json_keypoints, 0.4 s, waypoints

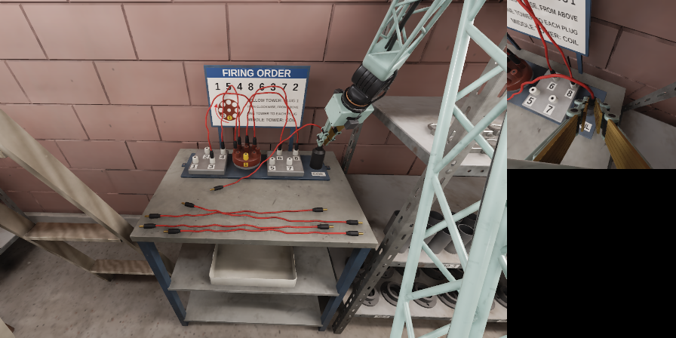R 791 -268 160, 50 1 -87, 2 -100 0, 15. Base. Head -12 37. Camera 65 192 611, 78 -17 -60, -21 -98 0
{"arm": {"points": [731.0, -269.4, 263.7, 790.6, -250.6, 159.8, 791.2, -285.7, 159.7]}, "base": [0.0, 0.0, 0.000], "head": [-0.211, 0.643]}

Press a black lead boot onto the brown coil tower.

{"arm": {"points": [729.8, -269.3, 263.0, 790.3, -245.3, 159.6, 791.2, -290.6, 159.6]}, "base": [0.0, -0.1, 0.000], "head": [-0.212, 0.643]}
